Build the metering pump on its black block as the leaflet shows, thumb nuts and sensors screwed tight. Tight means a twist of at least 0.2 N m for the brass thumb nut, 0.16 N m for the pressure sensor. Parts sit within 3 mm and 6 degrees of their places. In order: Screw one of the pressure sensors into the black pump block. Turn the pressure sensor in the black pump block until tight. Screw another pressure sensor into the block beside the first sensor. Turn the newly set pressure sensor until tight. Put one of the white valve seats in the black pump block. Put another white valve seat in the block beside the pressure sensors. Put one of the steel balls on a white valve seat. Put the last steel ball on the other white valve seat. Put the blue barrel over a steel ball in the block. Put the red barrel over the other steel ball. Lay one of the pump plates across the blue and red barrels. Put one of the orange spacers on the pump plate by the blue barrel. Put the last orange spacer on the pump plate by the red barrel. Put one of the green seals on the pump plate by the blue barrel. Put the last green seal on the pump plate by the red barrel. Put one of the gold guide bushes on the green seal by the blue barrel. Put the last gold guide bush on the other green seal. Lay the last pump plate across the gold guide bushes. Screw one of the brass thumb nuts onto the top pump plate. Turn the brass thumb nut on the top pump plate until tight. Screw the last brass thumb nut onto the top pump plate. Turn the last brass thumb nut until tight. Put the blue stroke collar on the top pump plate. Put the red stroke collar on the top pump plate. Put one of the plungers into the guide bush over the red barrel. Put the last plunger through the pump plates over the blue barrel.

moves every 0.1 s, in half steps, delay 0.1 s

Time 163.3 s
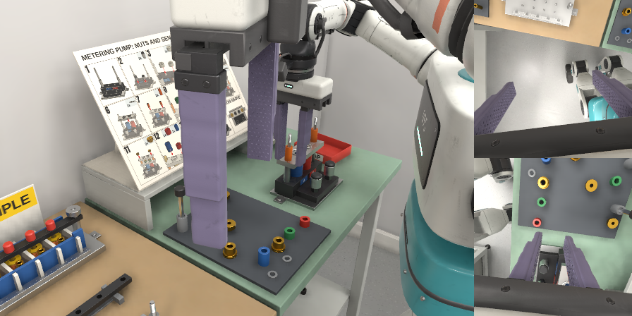C529 R527603428500600500420500560037e560538493 L500549325500600500530500595128e538517270

R503566453
R502564469
R503554483
R503540493
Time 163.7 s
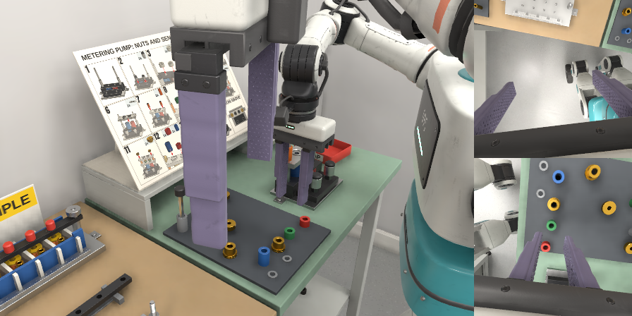C529 R527617418500600500420500560037e554543488 L500549325500600500530500595128e538517270

R500526498
R500514498
R500504500
hold
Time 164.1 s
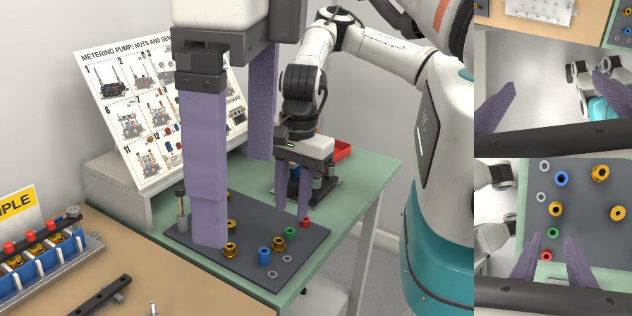C529 R527622418500600500420500560037e553545488 L500549325500600500530500595128e538517270

hold
hold
hold
R500510500
R500522500
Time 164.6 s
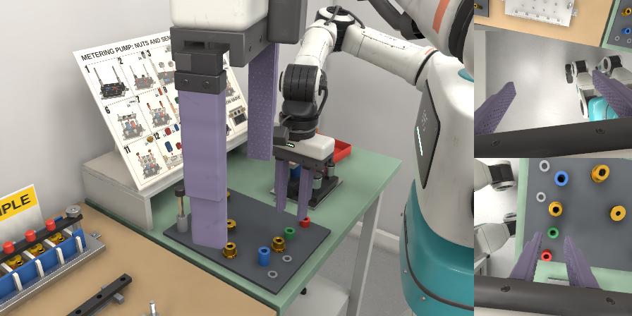C529 R527622418500600500420500560037e553546488 L500549325500600500530500595128e538517270

R500532500
R500534500
R500532500
R500526498
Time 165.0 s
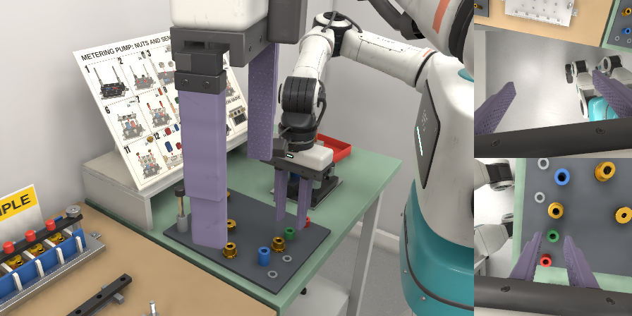C529 R527629418500600500420500560037e552549488 L500549325500600500530500595128e538517270

R500522500
R500516500
R500512500
R500508500
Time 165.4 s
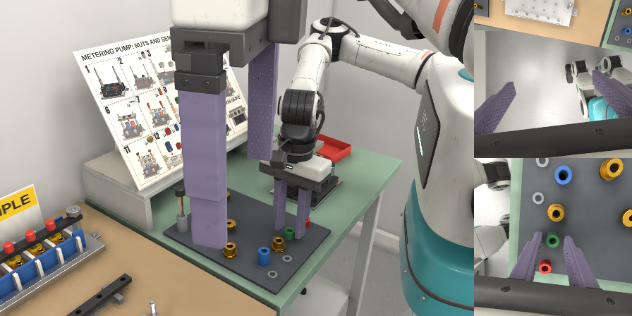C529 R527633418500600500420500560037e551552488 L500549325500600500530500595128e538517270

R500504500
hold
R500500500500500500464
hold
hold
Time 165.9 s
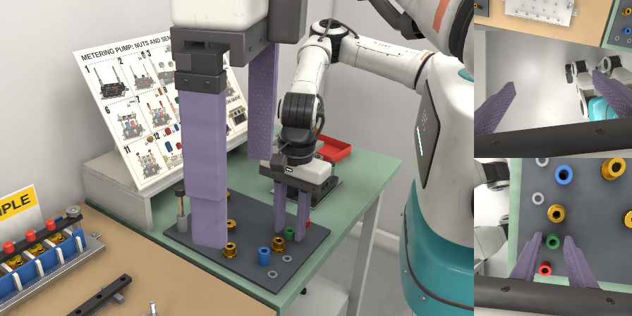C529 R527634418500600500420500560037e551552488 L500549325500600500530500595128e538517270

hold
hold
hold
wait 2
R505486503e504484499
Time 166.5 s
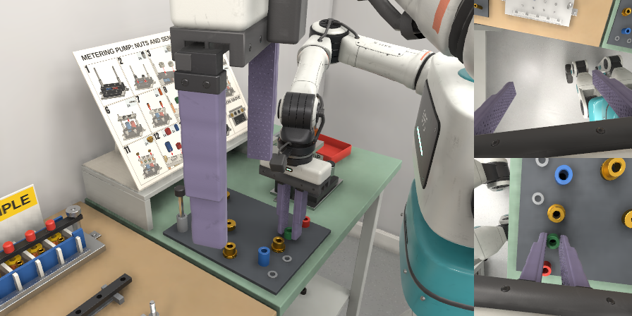C529 R527634418500600500420500560021e551552488 L500549325500600500530500595128e538517270

R509468506
R521454514
R535448524
R546442536
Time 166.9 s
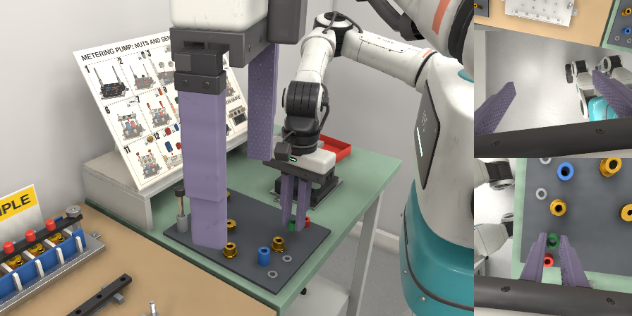C529 R530626420499600500420500560021e556546492 L500549325500600500530500595128e538517270

R554438549
R554440559
R547444566
R535448577
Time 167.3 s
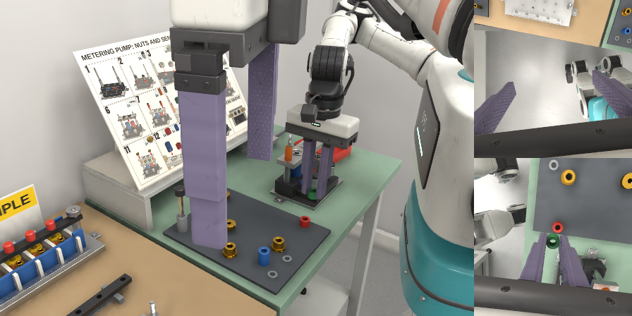C529 R542613431499600499420500560021e573542503 L500549325500600500530500595128e538517270

R520452586
R501460589e580508534
R483470591e563510523
R467482586e541514515
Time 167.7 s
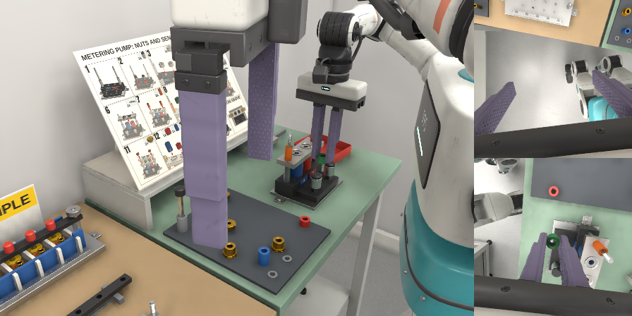C529 R545604447499600499420500560021e588543510 L500549325500600500530500595128e538517270

R460494577
R461510560
R467522543
R478526524
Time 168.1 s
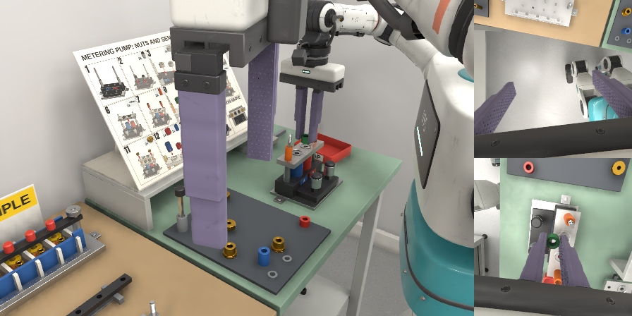C529 R537603465500600499420501560021e595548512 L500549325500600500530500595128e538517270

R490522512
R497512505
hold
hold
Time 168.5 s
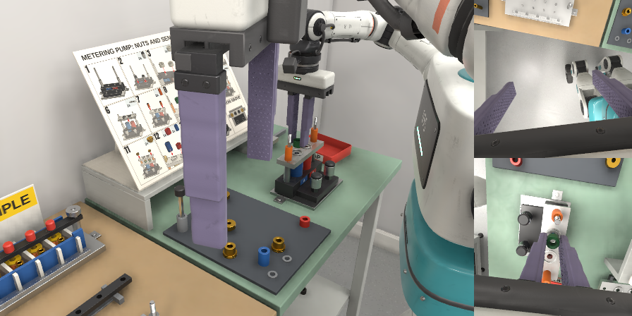C529 R535607468500600500420500560021e595549513 L500549325500600500530500595128e538517270

hold
R500506500
R500510500
R502512498
R500512498
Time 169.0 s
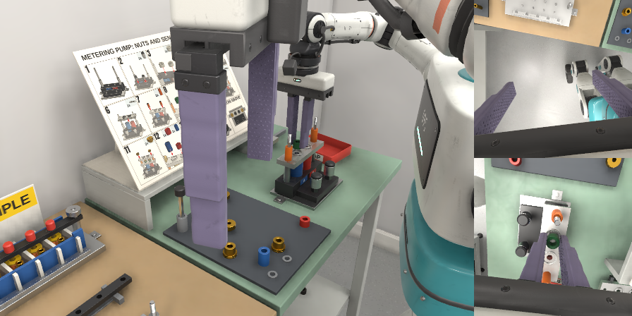C529 R535608467500600500420500560021e595550513 L500549325500600500530500595128e538517270

R500512500
R500512502
R500510502
R500508500
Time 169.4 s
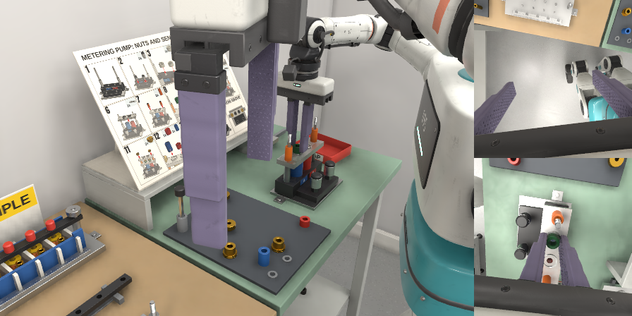C529 R536611468500600500420500560021e595550513 L500549325500600500530500595128e538517270

hold
hold
R500504500500500500515
R500504500500500500512
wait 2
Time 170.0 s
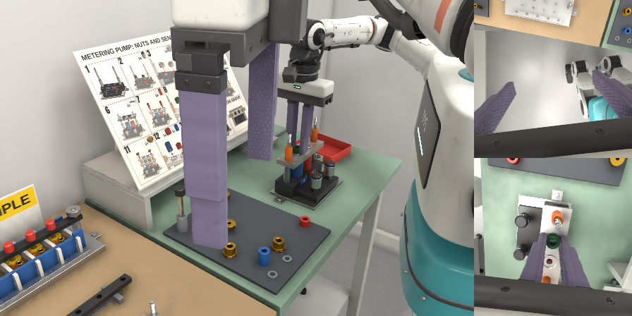C529 R536611468500600500420500560021e595551513 L500549325500600500530500595128e538517270

hold
hold
hold
hold
R500484500
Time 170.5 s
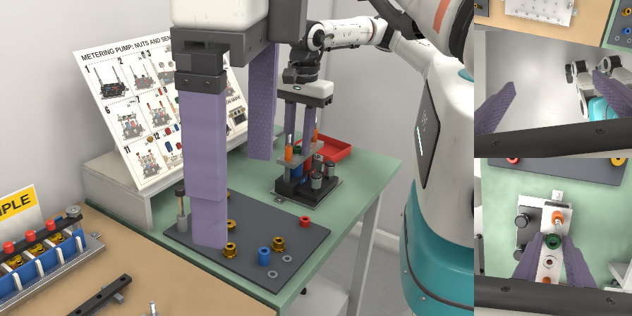C529 R536612468500600500420500560033e595551513 L500549325500600500530500595128e538517270

R500464500
R500446498
R495434497e493470493
R481430485
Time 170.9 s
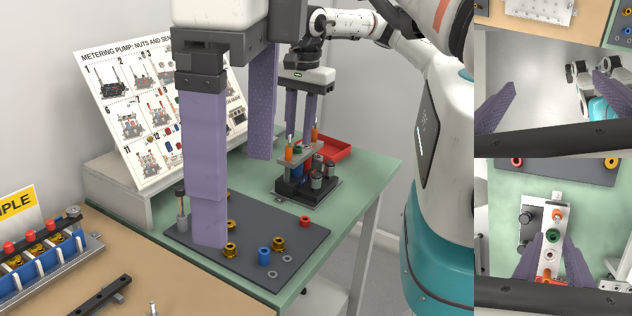C529 R535601467500600500420500560033e594547512 L500549325500600500530500595128e538517270

R462432471
R440454454
R426480445
R421500440
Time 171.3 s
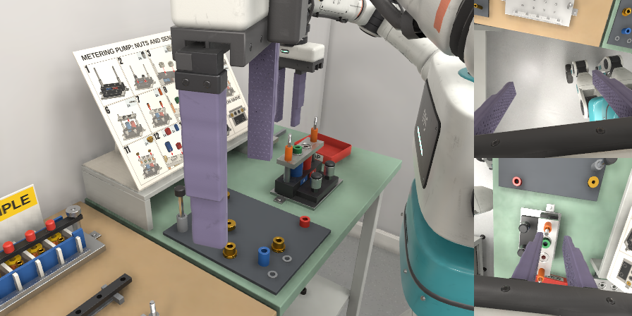C529 R523590458501600500420500560033e579539505 L500549325500600500530500595128e538517270

R421510440e423484449
R422520442e429488446
R422528444
R424536443
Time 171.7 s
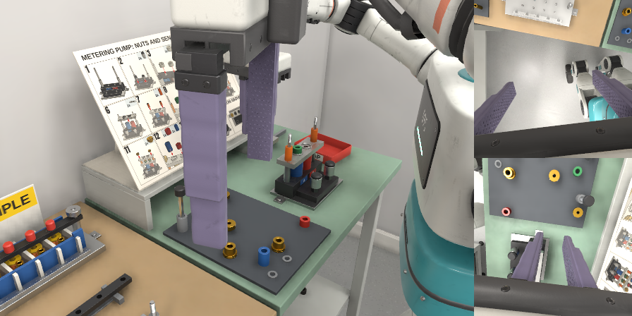C529 R505594445501600500420501560033e562537493 L500549325500600500530500595128e538517270

R426542445
R431550448
R436558453
R444564460
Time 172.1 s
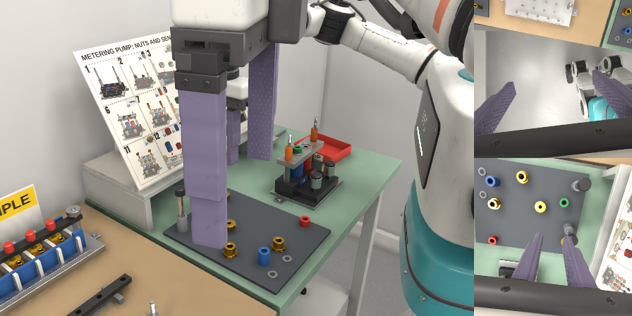C529 R490604434501600500420501560033e548542480 L500549325500600500530500595128e538517270

R453568468
R468564480
R481554487
R491540496
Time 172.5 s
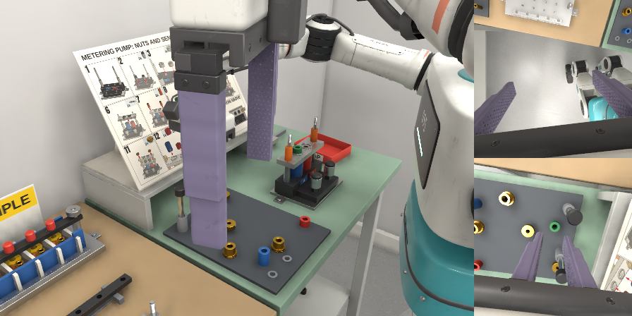C529 R482618429501600500420501560033e542549474 L500549325500600500530500595128e538517270

R496528499
R498514500
hold
hold
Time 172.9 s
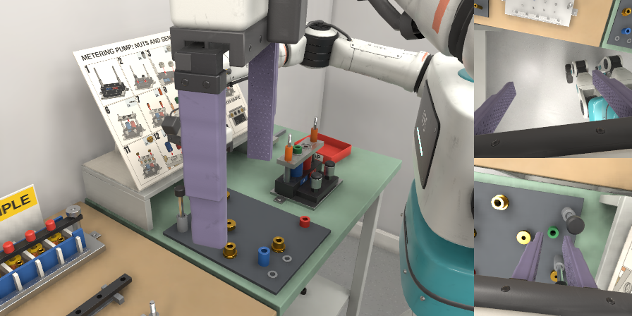C529 R482622428500600500420500560033e542550474 L500549325500600500530500595128e538517270

R500512500
R500524500
R500530500
R500532500
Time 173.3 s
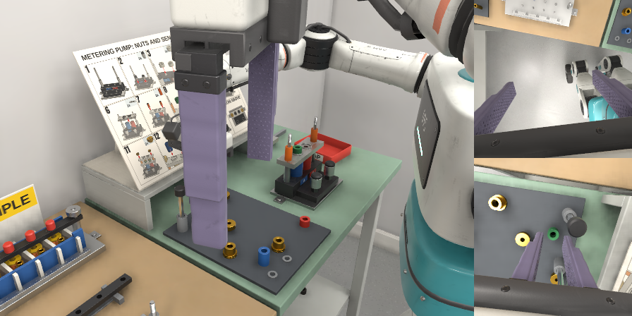C529 R482626428500600500420500560033e541553474 L500549325500600500530500595128e538517270

R500532500
R500528500
R500522500
R500516500
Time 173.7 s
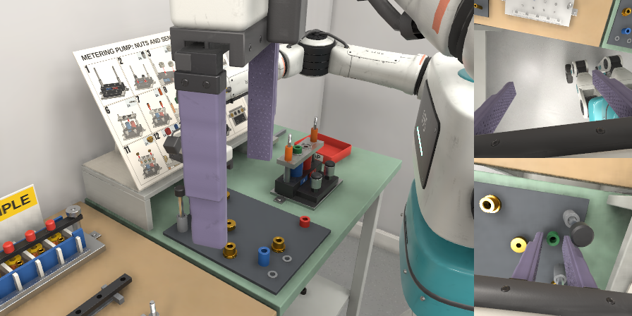C529 R482632428500600500420500560033e541556474 L500549325500600500530500595128e538517270

R500512500
R500508500
R500504500
hold
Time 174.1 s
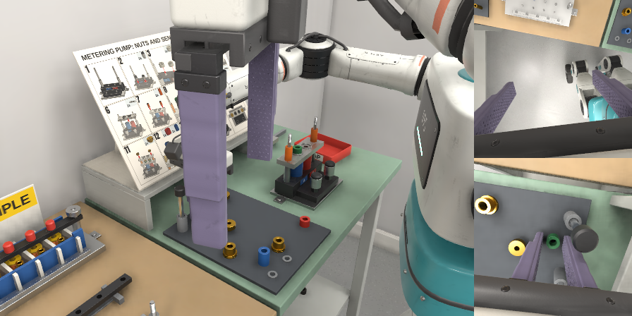C529 R482634428500600500420500560033e541557474 L500549325500600500530500595128e538517270

R500500500500500500467
hold
hold
hold
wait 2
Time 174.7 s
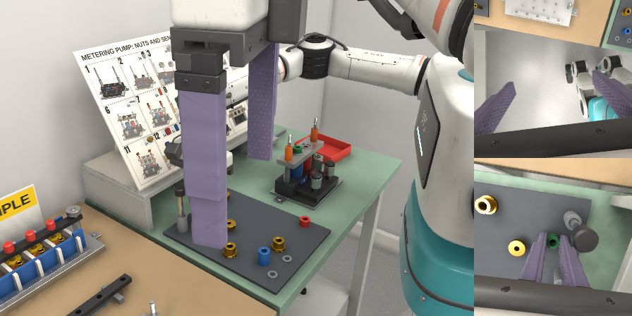C529 R482634428500600500420500560021e541557474 L500549325500600500530500595128e538517270

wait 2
R500482500
R500464500
R500444500
R500428502
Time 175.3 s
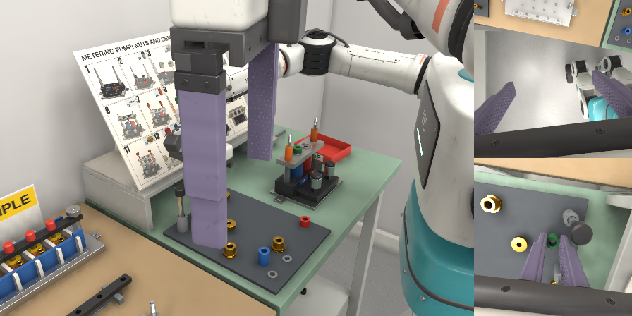C529 R482627428500600500420500560021e542553474 L500549325500600500530500595128e538517270

R506410509
R512404520e516444509
R529416543e531452533
R543434565
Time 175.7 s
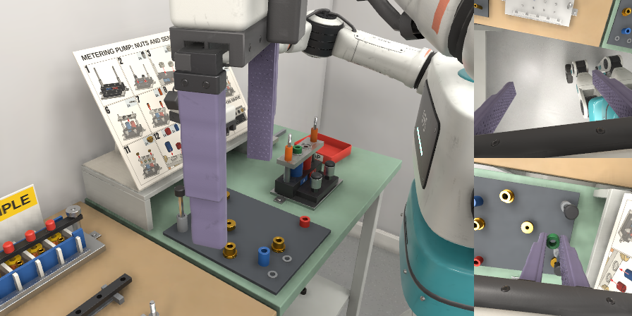C529 R485607433499600500420499560021e546543478 L500549325500600500530500595128e538517270

R555456577
R562470582
R570482580
R576490577
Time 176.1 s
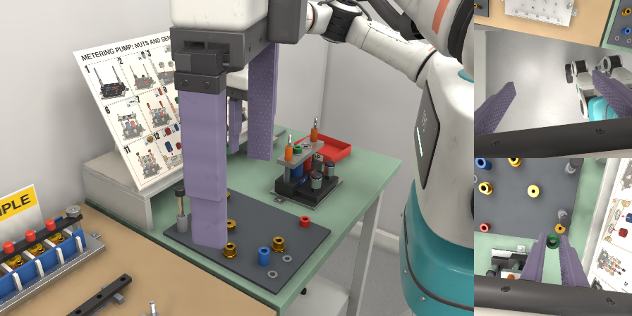C529 R499599451499600500420499560021e561540494 L500549325500600500530500595128e538517270

R581498574
R584502569
R589508562
R592512556e592518546
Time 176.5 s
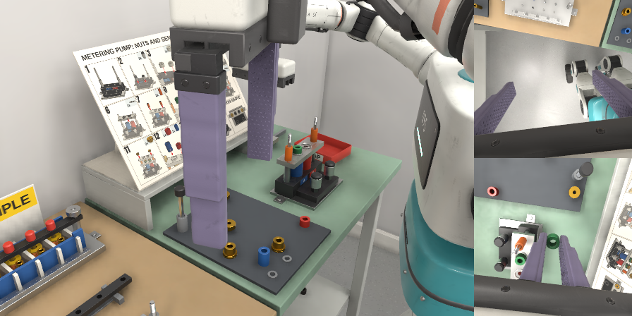C529 R518599465499600500420499560021e580544507 L500549325500600500530500595128e538517270

R589516550e590518536
R583518541
R571522531
R555522522
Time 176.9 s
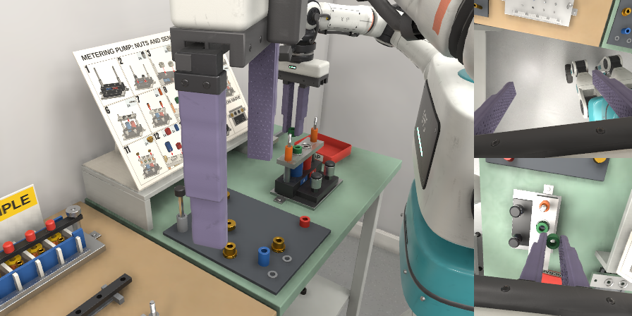C529 R536603474499600500420499560021e600549513 L500549325500600500530500595128e538517270

R537520513
R522518508
R509512504
hold
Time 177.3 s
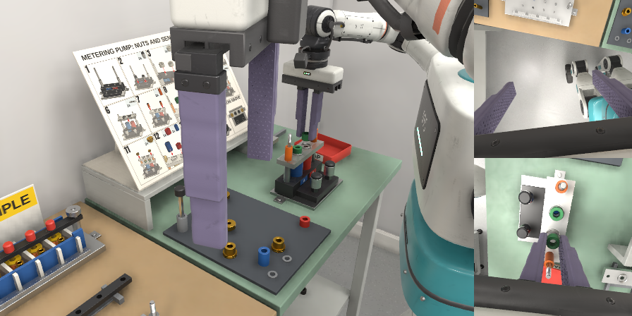C529 R542607476500600500420500560021e606552514 L500549325500600500530500595128e538517270

hold
hold
R500504500
R500510500
R500512500
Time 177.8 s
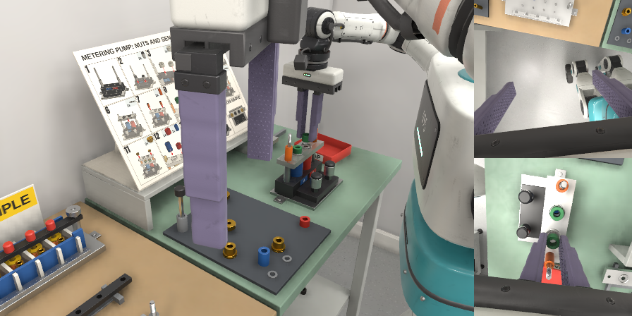C529 R542608476500600500420500560021e606552514 L500549325500600500530500595128e538517270

R500512500
R500512500
R500512500
R500510500
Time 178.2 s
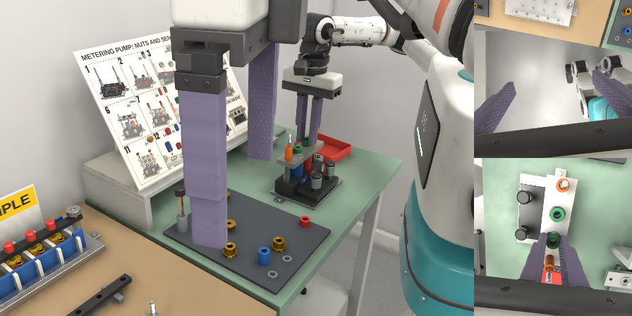C529 R542610476500600500420500560021e606553514 L500549325500600500530500595128e538517270

R500506500
R500504500
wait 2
R500502500500500500515
R500502500500500500512
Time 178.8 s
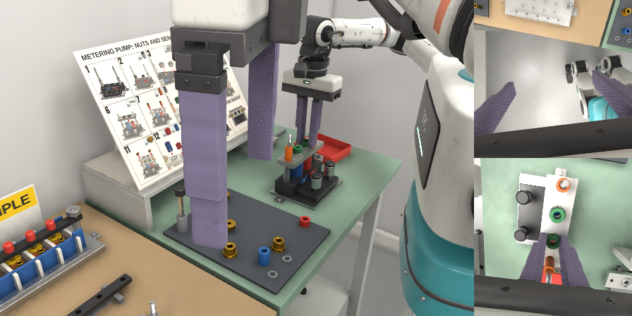C529 R542611476500600500420500560021e606553515 L500549325500600500530500595128e538517270

hold
hold
hold
hold
